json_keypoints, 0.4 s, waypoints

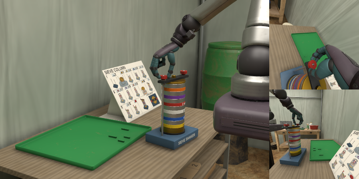R 439 -139 305, 0 0 -100, 81 58 0, 24, tips 14 26 124, 24 65 124, 6 66 125, -10 41 58, -21 40 52. Base. Camera -113 1058 551, 48 -84 -23, -87 -50 0
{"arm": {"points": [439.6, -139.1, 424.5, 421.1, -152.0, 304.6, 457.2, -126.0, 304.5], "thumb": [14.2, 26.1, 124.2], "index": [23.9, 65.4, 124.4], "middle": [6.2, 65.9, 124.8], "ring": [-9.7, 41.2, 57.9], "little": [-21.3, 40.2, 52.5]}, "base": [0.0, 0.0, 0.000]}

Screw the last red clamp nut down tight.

{"arm": {"points": [438.2, -139.3, 424.7, 424.2, -138.0, 304.7, 452.8, -140.0, 304.7], "thumb": [17.2, 42.7, 119.7], "index": [22.9, 61.0, 123.4], "middle": [5.8, 58.5, 122.4], "ring": [-10.6, 42.6, 55.8], "little": [-21.3, 40.9, 51.4]}, "base": [0.0, 0.1, 0.000]}
